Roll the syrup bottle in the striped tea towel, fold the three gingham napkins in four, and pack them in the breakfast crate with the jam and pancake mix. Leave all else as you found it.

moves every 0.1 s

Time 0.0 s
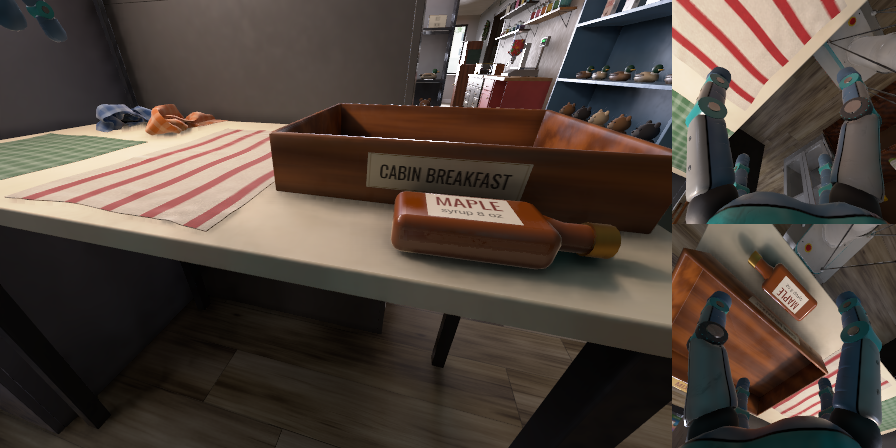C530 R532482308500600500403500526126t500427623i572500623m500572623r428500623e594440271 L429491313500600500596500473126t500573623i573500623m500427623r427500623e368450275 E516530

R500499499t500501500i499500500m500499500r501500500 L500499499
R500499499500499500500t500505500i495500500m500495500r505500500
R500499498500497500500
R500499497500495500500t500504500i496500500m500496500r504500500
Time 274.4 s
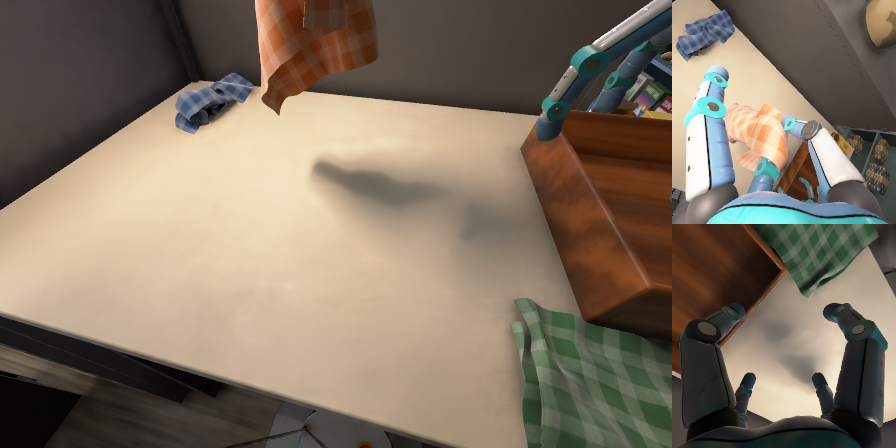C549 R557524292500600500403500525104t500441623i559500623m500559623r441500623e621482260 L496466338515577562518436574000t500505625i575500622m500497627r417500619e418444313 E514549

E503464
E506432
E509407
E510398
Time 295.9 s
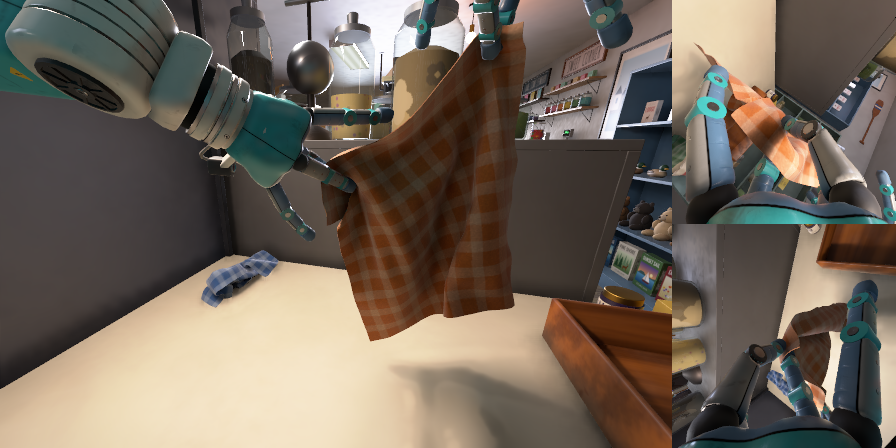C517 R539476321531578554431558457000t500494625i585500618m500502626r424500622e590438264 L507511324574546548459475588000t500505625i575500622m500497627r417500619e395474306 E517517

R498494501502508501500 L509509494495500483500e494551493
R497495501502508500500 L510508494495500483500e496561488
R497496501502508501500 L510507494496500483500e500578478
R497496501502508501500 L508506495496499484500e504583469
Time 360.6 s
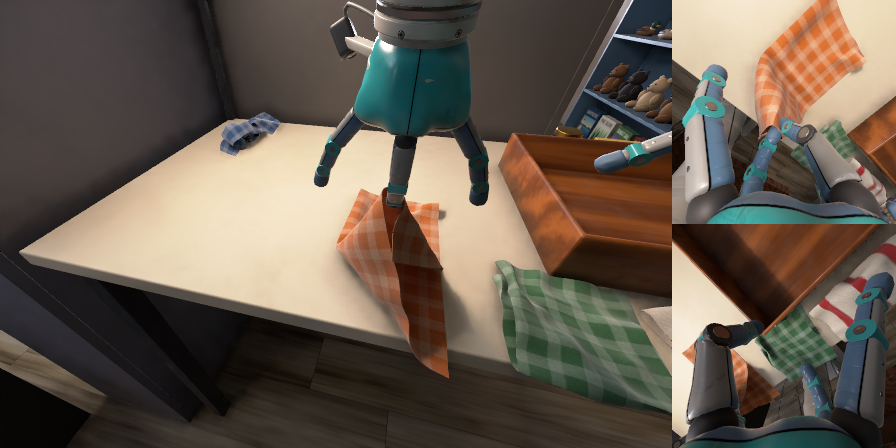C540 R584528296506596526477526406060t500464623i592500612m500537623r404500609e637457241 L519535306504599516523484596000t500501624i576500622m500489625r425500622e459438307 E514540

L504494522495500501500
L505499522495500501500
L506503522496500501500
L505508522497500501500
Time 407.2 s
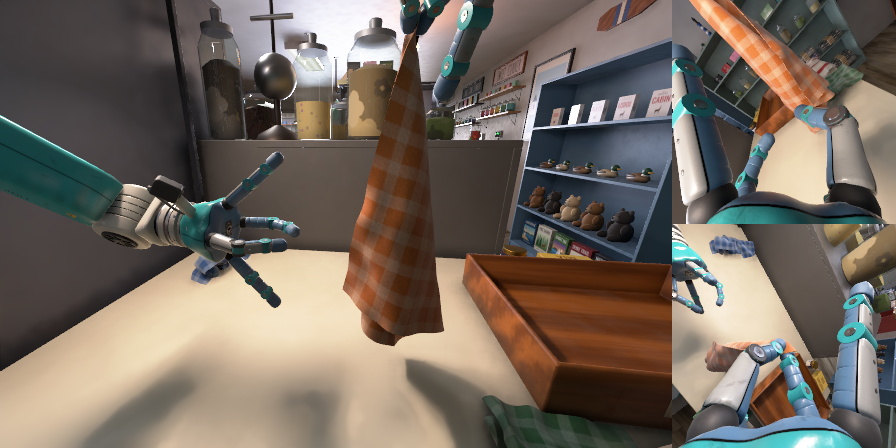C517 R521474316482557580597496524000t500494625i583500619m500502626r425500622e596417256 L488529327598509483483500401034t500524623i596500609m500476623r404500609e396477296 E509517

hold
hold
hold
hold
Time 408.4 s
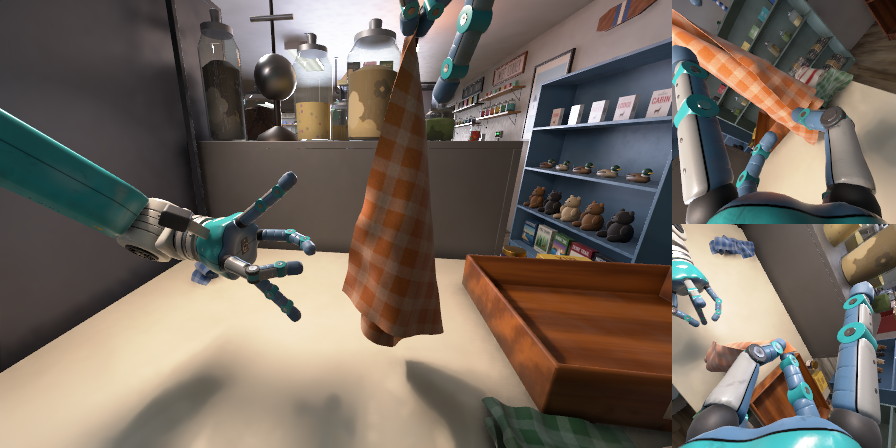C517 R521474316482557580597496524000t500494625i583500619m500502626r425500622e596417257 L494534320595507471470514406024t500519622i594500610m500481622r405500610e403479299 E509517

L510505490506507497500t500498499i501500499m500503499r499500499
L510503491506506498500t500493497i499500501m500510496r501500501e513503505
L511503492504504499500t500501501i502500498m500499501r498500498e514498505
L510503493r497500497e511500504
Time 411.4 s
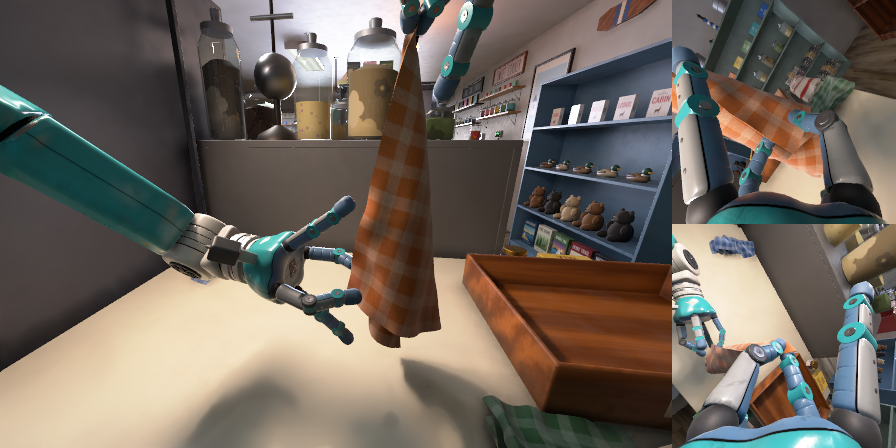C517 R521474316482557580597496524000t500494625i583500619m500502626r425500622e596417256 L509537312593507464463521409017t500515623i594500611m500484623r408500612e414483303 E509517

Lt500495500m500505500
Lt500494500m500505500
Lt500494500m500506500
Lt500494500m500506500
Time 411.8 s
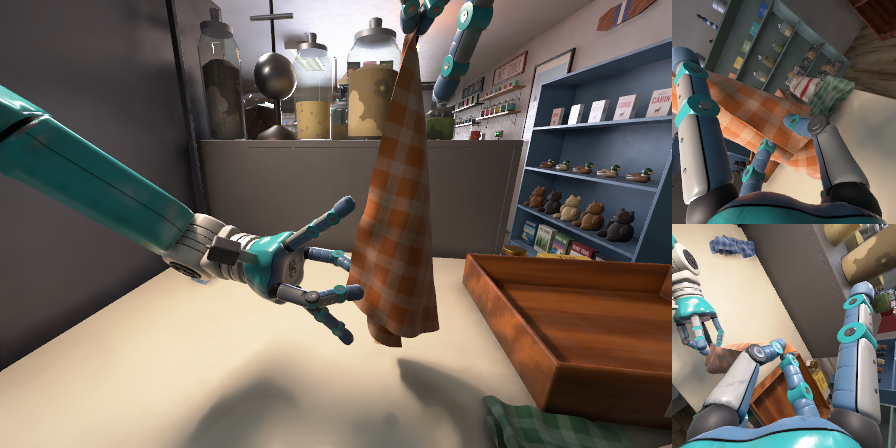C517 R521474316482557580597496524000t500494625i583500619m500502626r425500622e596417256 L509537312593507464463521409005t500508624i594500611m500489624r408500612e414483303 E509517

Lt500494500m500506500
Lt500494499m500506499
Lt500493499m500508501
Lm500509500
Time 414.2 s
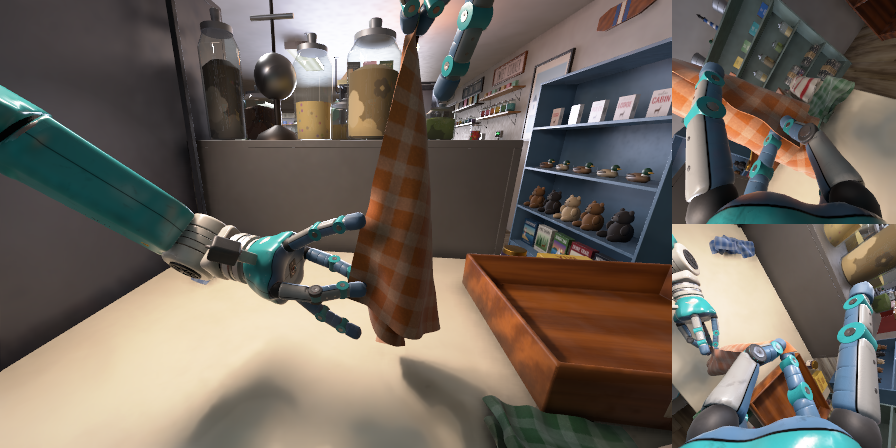C517 R521474316482557580597496524000t500494625i583500619m500502626r425500622e596417256 L509537312593507464463521409000t500504625i578500621m500493627r424500622e414483303 E509517

hold
hold
hold
hold
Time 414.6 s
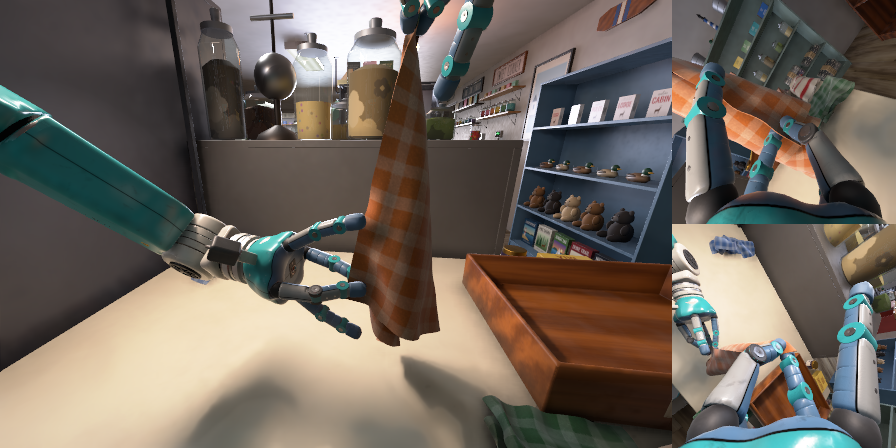C517 R521474316482557580597496524000t500494625i583500619m500502626r425500622e596417256 L509537312593507464463521409000t500504625i578500621m500493627r424500622e414483303 E509517

hold
hold
hold
hold
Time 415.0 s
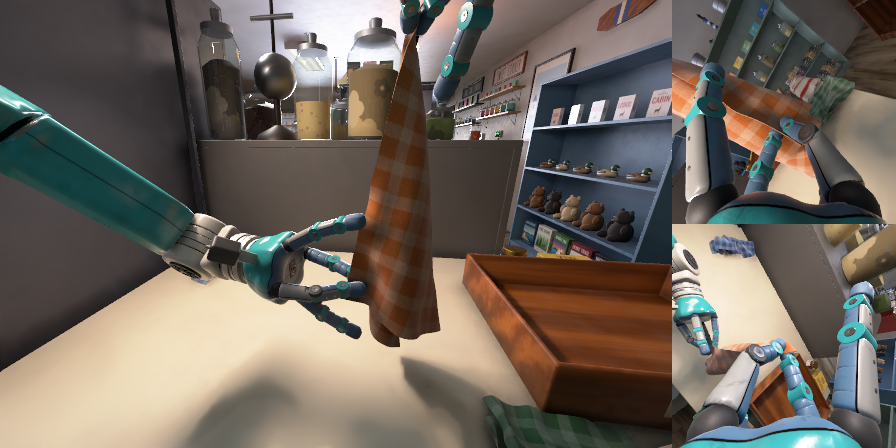C517 R521474316482557580597496524000t500494625i583500619m500502626r425500622e596417256 L509537312593507464463521409000t500504625i578500621m500493627r424500622e414483303 E509517

hold
hold
hold
hold
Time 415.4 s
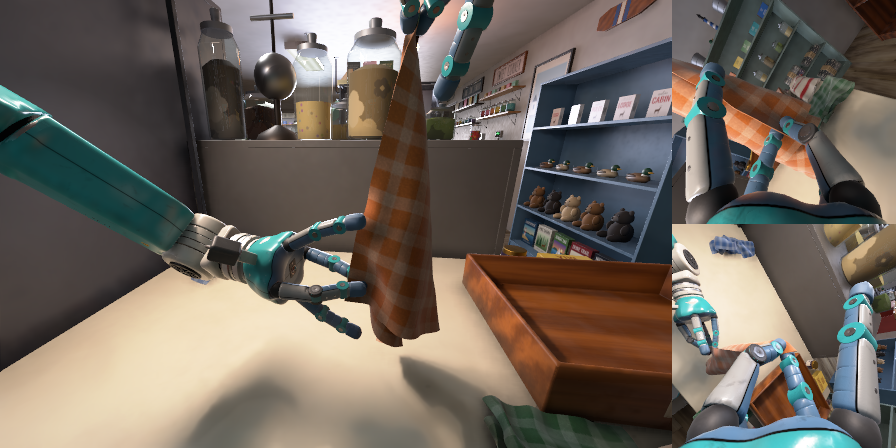C517 R521474316482557580597496524000t500494625i583500619m500502626r425500622e596417256 L509537312593507464463521409000t500503625i578500621m500493627r424500622e414483303 E509517

hold
hold
hold
hold
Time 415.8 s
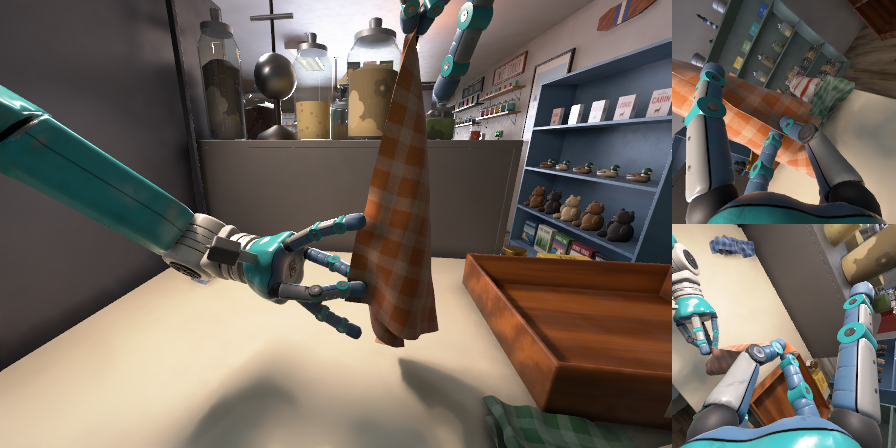C517 R521474316482557580597496524000t500494625i583500619m500502626r425500622e596417256 L509537312593507464463521409000t500503625i578500621m500494627r424500622e414483303 E509517

hold
hold
hold
hold
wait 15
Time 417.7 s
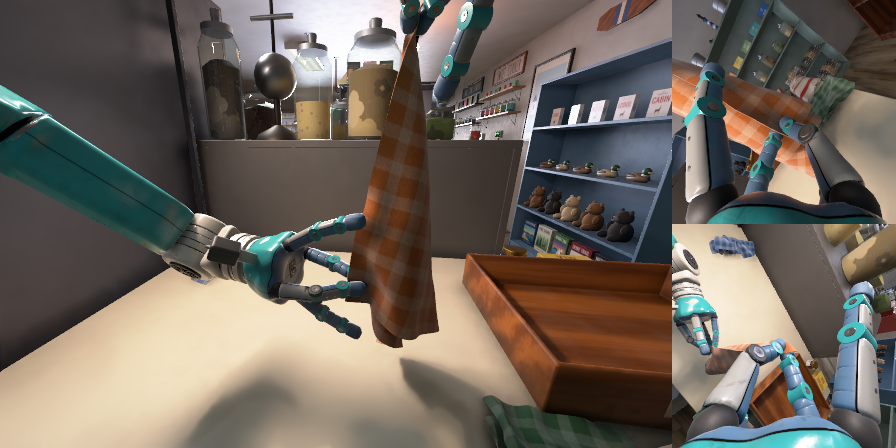C517 R521474316482557580597496524000t500494625i583500619m500502626r425500622e596417256 L509537312593507464463521409000t500503625i578500621m500494627r424500622e414483303 E509517

R501497498500503504500 L496495500501497502500
R503495497499506509500 L491492500502495504500
R504494496498508511500 L489490500502494504500
R504495496497508511500 L489490500502494504500
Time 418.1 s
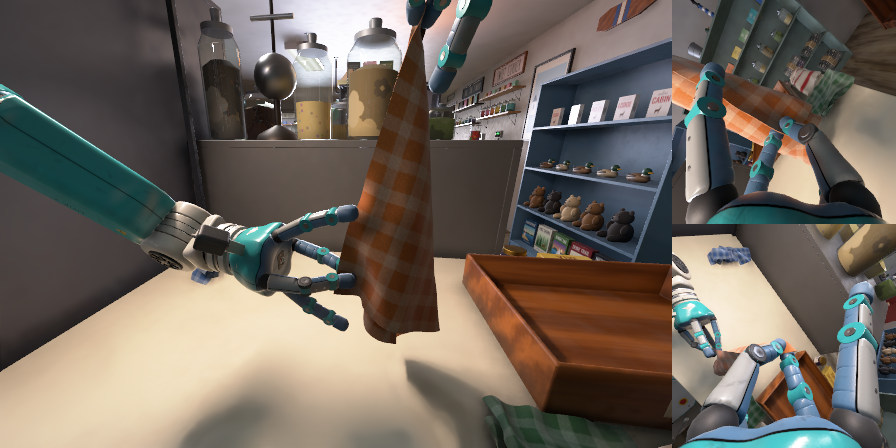C517 R522472316482557580598509515000t500494625i583500619m500502626r425500622e598417256 L506535312595512471469521407000t500503625i578500621m500494627r424500622e409479302 E509517

R503496497497508511500 L490490500502495504500
R503497498498508511500 L490491500502495505500
R504498497498508511500 L490491500502494505500
R503497497498508511500 L489490500502494504500
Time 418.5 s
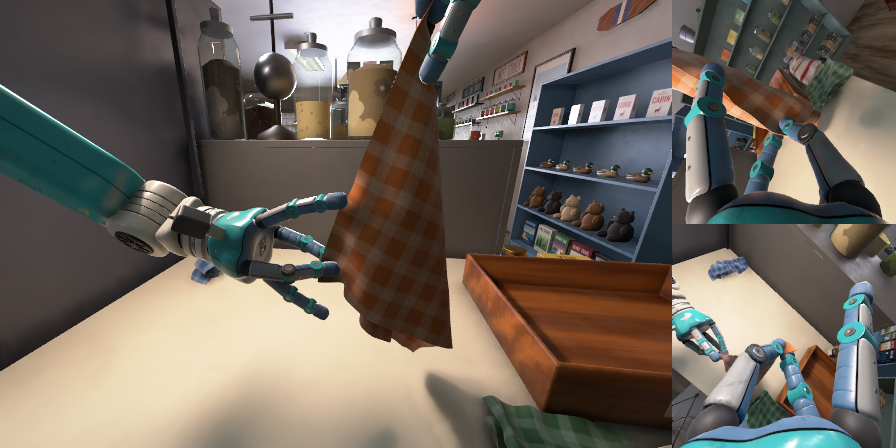C517 R524471315483557580597525503000t500494625i583500619m500502626r425500622e600418256 L501532313596520480476522406000t500502624i578500621m500494627r424500622e402472299 E509517

R503497497498508511500 L489489500502494504500
R503498497498508511500 L490490499502495504500
R503499497498508511500 L490490499502495504500
R502498498498507511500 L490490500502494504500
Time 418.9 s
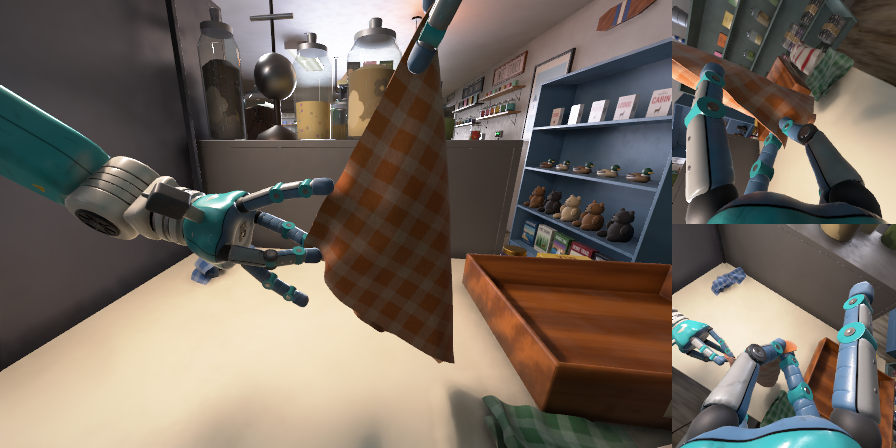C517 R525471314483557581591541491000t500494625i583500619m500502626r425500622e602420256 L497528313596526489482524405000t500502624i578500621m500494627r424500622e396467296 E509517

R502498498498507511500 L490489500502494504500
R502499497497508511500 L489489500502495505500
R502499497497509509500 L489490500503495506500
R502499498496509508500 L489490500504495507500
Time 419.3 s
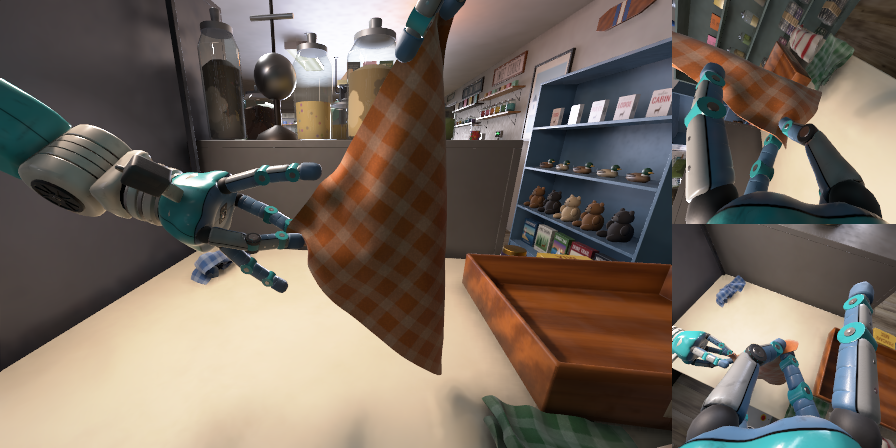C517 R526471313484558580582553478000t500494625i583500619m500502626r425500622e603421256 L492524314594534498488527404000t500502624i578500621m500494627r424500622e390461291 E509517

R501500498496508508500 L489489500504495507500
R502501498496508508500 L489488500505495507500
R502502498496509508500 L489489500505495508500
R501502498496509508500 L488489500505495508500
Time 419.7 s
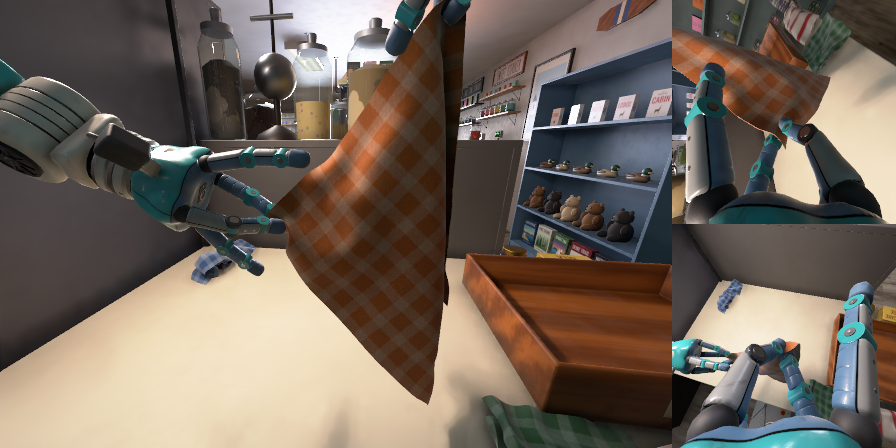C517 R527472313487561578571560465000t500494625i583500619m500502626r425500622e603421257 L487520315589544507492532406000t500502624i578500621m500494627r424500622e386454286 E509517

R501503498496509508500 L488488501505495508500
R501503498496509508500 L489488501505495507500
R502504498496509508500 L490488501505495507500
R501505498496509509500 L489489500505495508500
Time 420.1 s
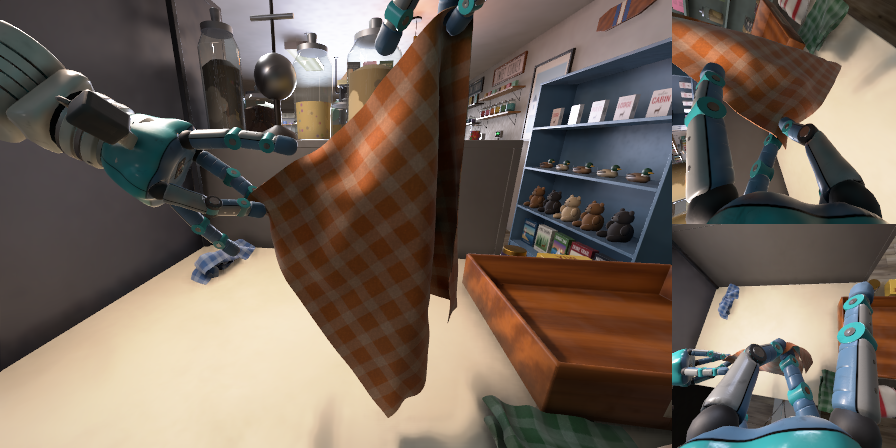C517 R527475313489564576558566452000t500494625i583500619m500502626r425500622e602422258 L482516316583553518495539408000t500502624i578500621m500494627r424500622e384447281 E509517

R501505498496508509500 L490489500505495508500
R501505498496508508500 L490489501504495507500
R501505499496509508500e498500502 L491489501504495507500
R500505499496509508500 L491490501505495508500
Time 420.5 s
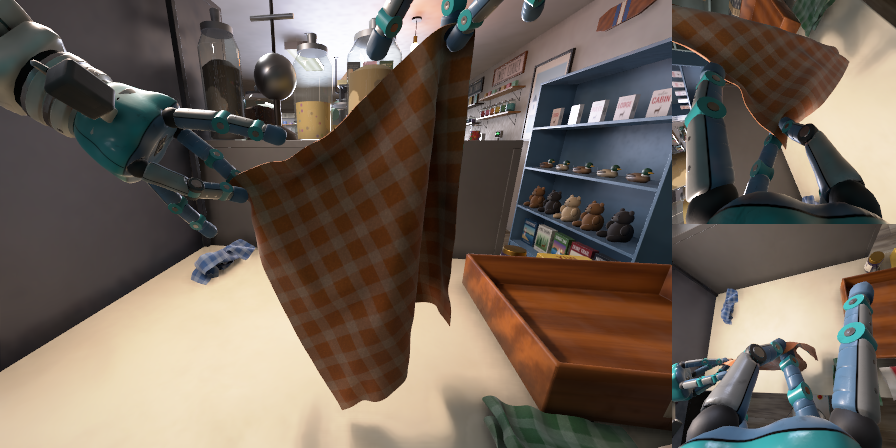C517 R528478312491568573543569442000t500494625i583500619m500502626r425500622e602424260 L478512317575560528497545411000t500502624i578500621m500494627r424500622e384439276 E509517

R500505498496509508500 L492491500505495508500
R501506498495508508500 L493491500504495508500e500490492
R500506499495508506500 L494491500502496509500
R499506499494508503500 L495491500500497510500
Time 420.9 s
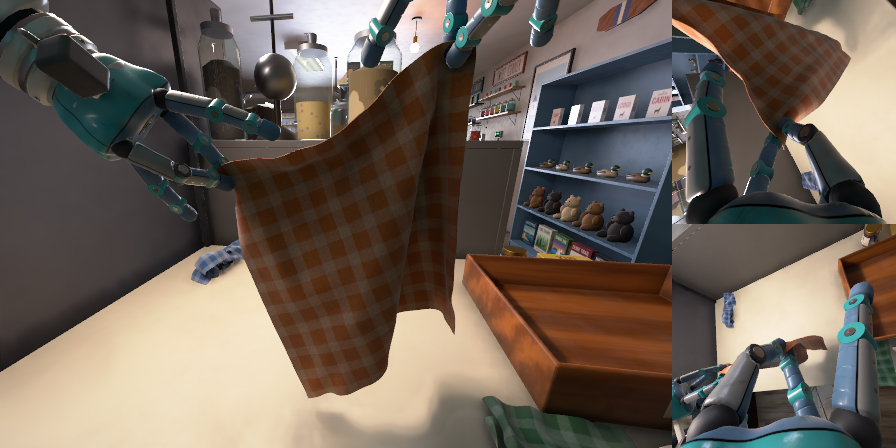C517 R528481312492572569528568432000t500494625i583500619m500502626r425500622e602425261 L474509318565567535497549413000t500502624i578500621m500494627r424500622e385432272 E509517

R499506498493508502500 L496491500499497511500e524467493
R501506498493507502500 L495492500499496512500e526469492
R500508499494507502500 L494492500499496512500e524473492
R499508499494508502500 L495491501499497511500e519480493
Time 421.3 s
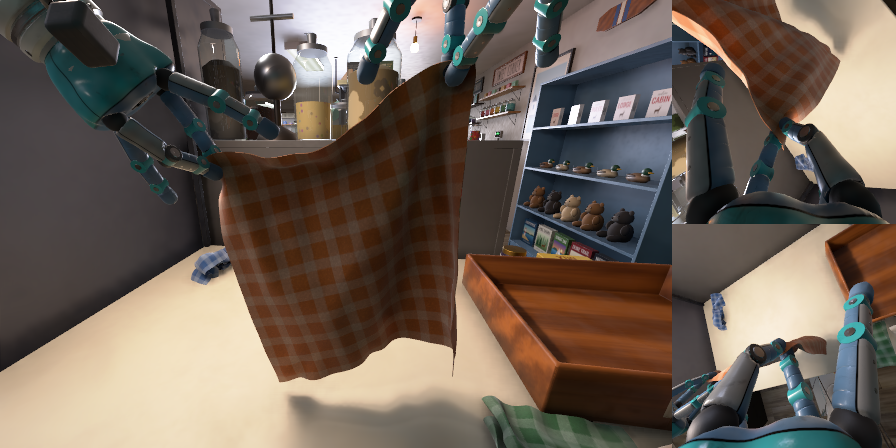C517 R528485311498578562518561423000t500494625i583500619m500502626r425500622e599426263 L471506318550578538494547412000t500502624i578500621m500494627r424500622e395419269 E509517

R499509499493508502500 L495492500499497511500e512488495
R499510499493507502500 L495493500498496511500e506494498
R500510499493507503500 L495493500498496511500e503498500
R500510499494508503500 L496493500498496511500e503499502
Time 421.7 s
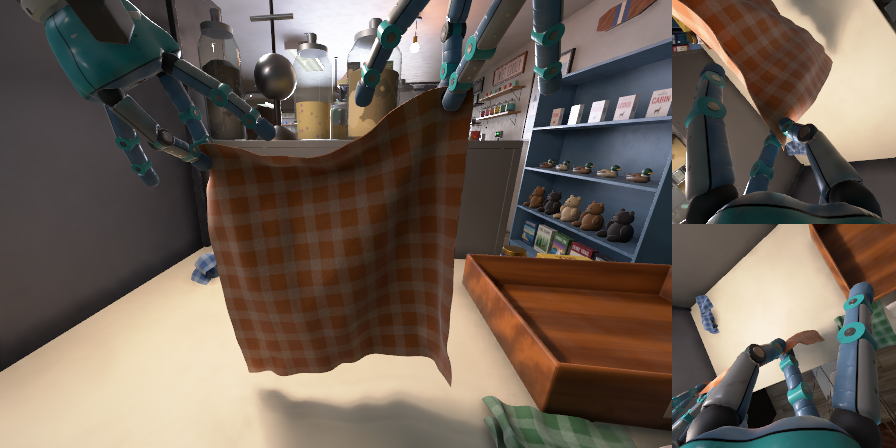C517 R528489311501585553507553416000t500494625i583500619m500502626r425500622e596428266 L469503319535586538491543410000t500502624i578500621m500494627r424500622e399415268 E509517

R499511498494508502500 L496493500499497511500e505500503
R499511498493507502500 L496493500499497512500e506499504
R500511499493507502500 L496493500499496512500e507500506
R500512499493507502500 L498493501499496511500e508500507
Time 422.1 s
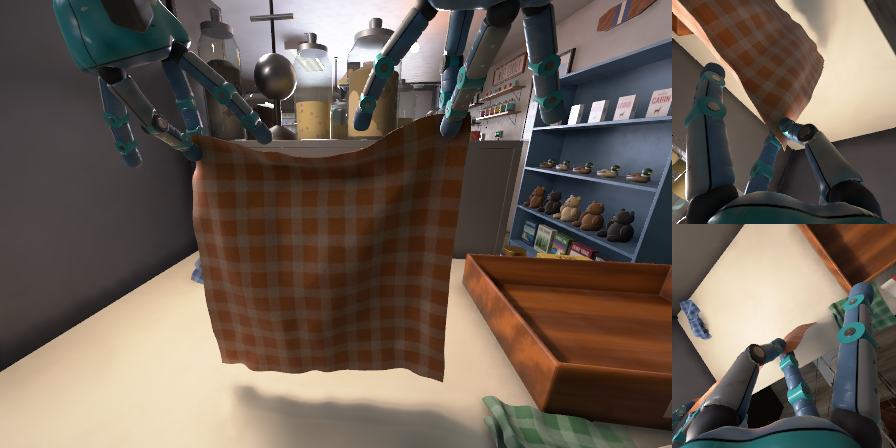C517 R528495311504589545496545411000t500494625i583500619m500502626r425500622e594430269 L467501319518591538488540409000t500501624i578500621m500494627r424500622e401415269 E509517

R499512499493507502500 L498494501499496511500e509500508
R499511499494507502500 L497495500499497510500e510501508
R499507499497505501500 L498496499499498506500e506501505
R500502499499502501500 L500498499
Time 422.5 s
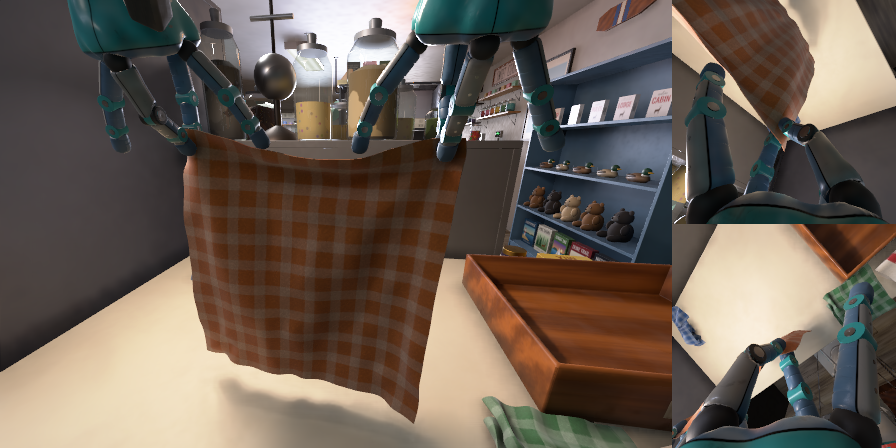C517 R527499310505592538487538408000t500494625i583500619m500502626r425500622e592433271 L466500320505593537487537408000t500501624i578500621m500494627r424500622e404416272 E509517

hold
R500498499
hold
hold
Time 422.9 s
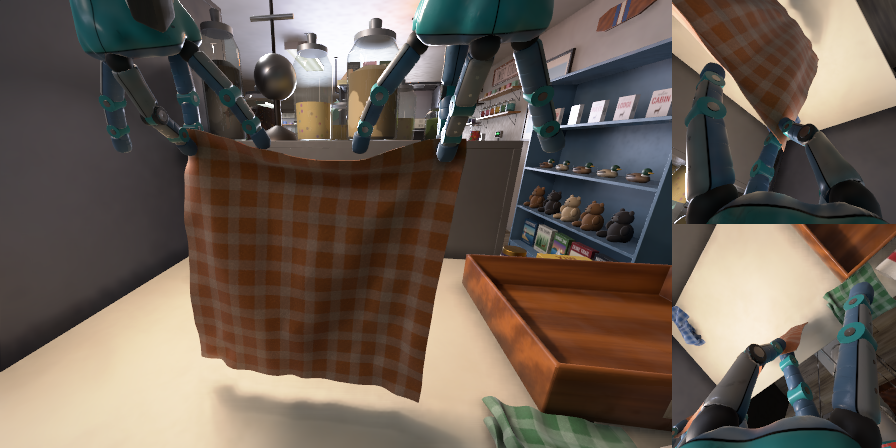C517 R527499310505593538487538408000t500494625i583500619m500502626r425500622e593433271 L466500320506593537487537408000t500501624i578500621m500494627r424500622e405416272 E509517

R500499500
hold
R500499500
hold
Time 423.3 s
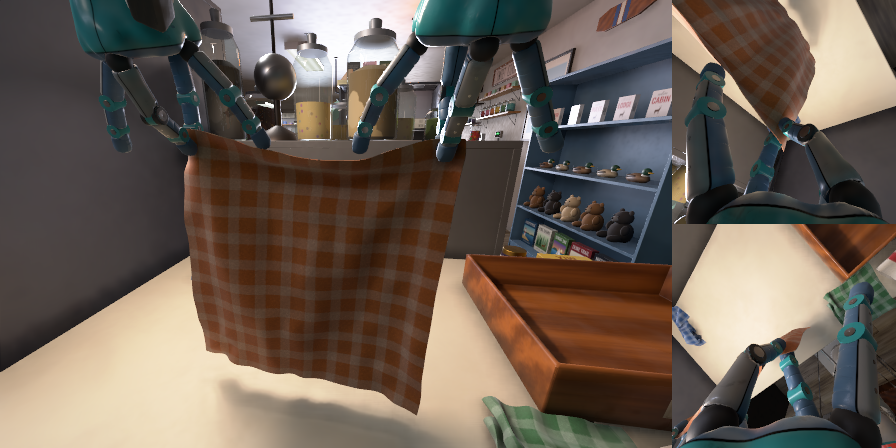C517 R527499311505593538487538408000t500494625i583500619m500502626r425500622e593433271 L466500320506593537487537408000t500501624i578500621m500494627r424500622e405416272 E509517

hold
hold
hold
hold
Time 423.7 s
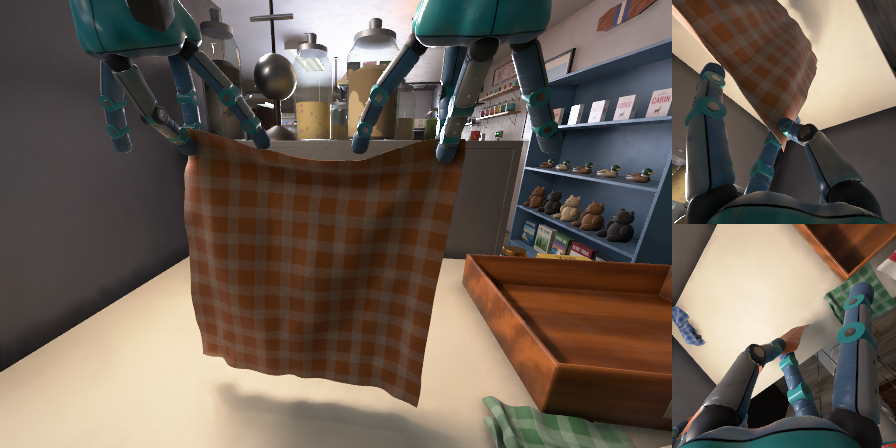C517 R527500311505593538487538408000t500494625i583500619m500502626r425500622e593433271 L466500320506593537487537408000t500501624i578500621m500494627r424500622e405416272 E509517

hold
hold
hold
hold
hold
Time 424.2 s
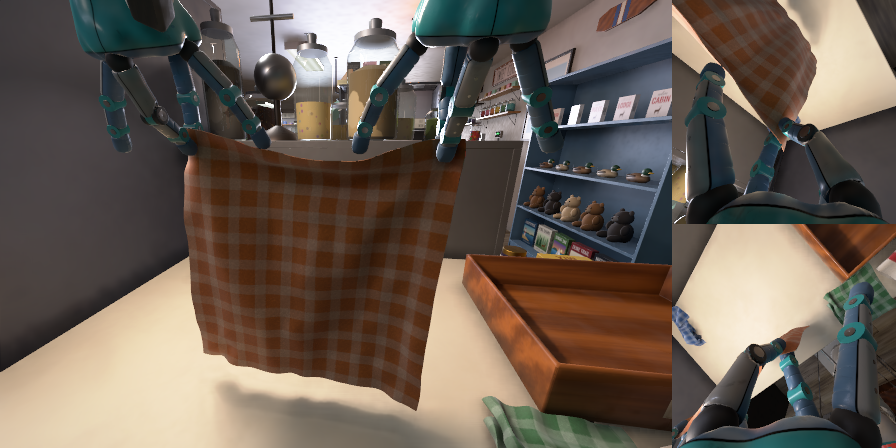C517 R527500311505593538487538408000t500494625i583500619m500502626r425500622e593433271 L466500320506593537487537408000t500501624i578500621m500494627r424500622e405416272 E509517

hold
hold
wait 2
E502509
E508532
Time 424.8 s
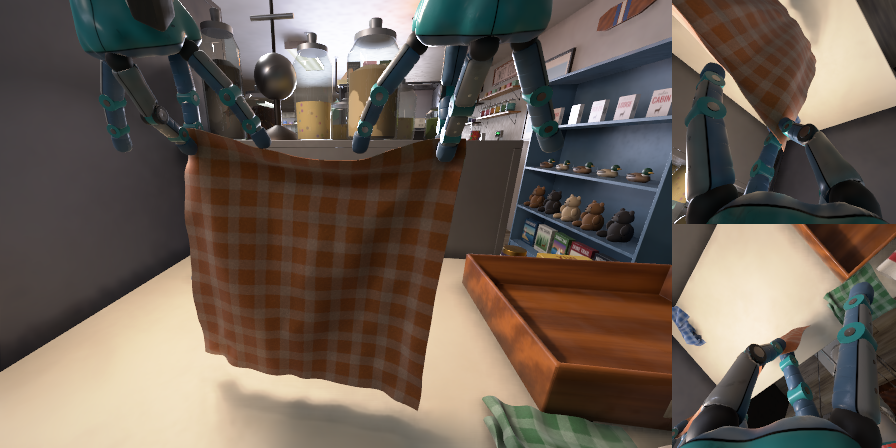C518 R527499311505593538487538408000t500494625i583500619m500502626r425500622e593433271 L466500320506593537487537408000t500501624i578500621m500494627r424500622e405415272 E509518

E515560
E520580
E520580
E514558
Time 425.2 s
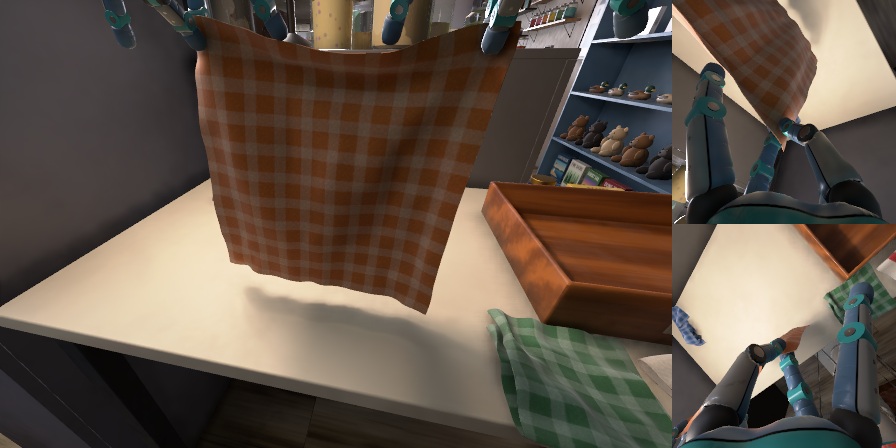C534 R533493310508593537481538410000t500494625i583500619m500502626r425500622e596426266 L473493324508593537481537409000t500501624i578500621m500494627r424500622e408409281 E513534

hold
hold
hold
hold
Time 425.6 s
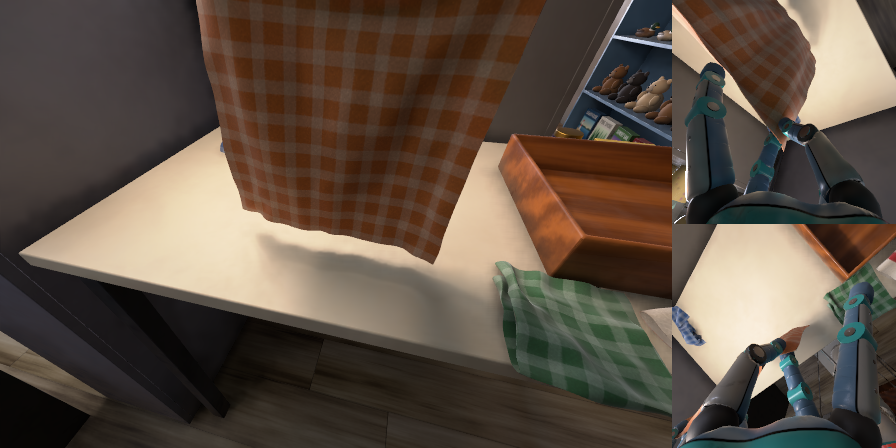C540 R536490310509593537478538410000t500494625i583500619m500502626r425500622e597424264 L475491326509593536478537410000t500501624i578500621m500494627r424500622e410406284 E514540

hold
hold
R501502502 L500502502
R502506505 L500506506e501508508
R503508507 L501509508e501511511
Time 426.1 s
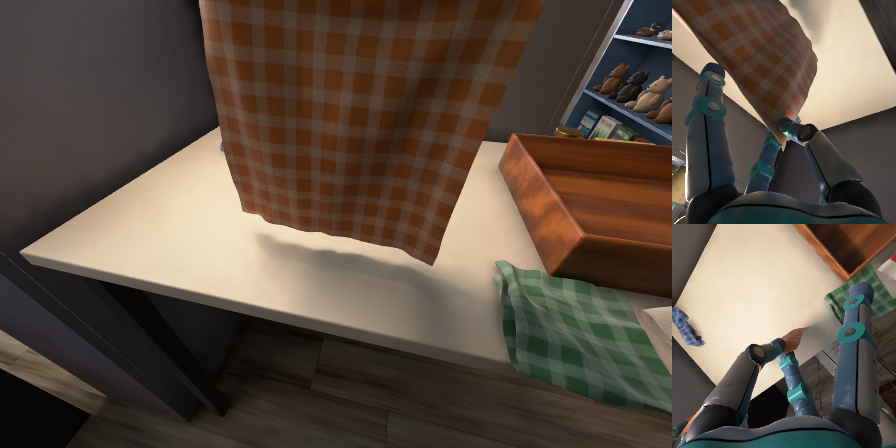C540 R536492312509593537478538410000t500494625i583500619m500502626r425500622e597425265 L476492327509593536478538410000t500501624i578500621m500494627r424500622e410408286 E514540

R503508508 L501509508e501511511
R502508508 L501508508e503508509
R502508507 L501508508e505506508
R502508507 L501509508e506506508
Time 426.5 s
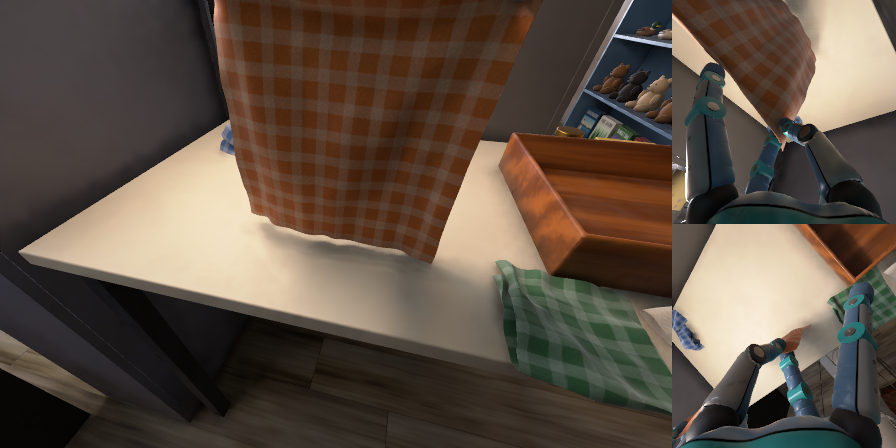C540 R537496315509593537478538410000t500494625i583500619m500502626r425500622e597428267 L476496331509593536478537410000t500501624i578500621m500494627r424500622e411411290 E514540

R502508508 L502509508
R503509508 L502509508
R503509508 L501509508
R502509509 L502509509
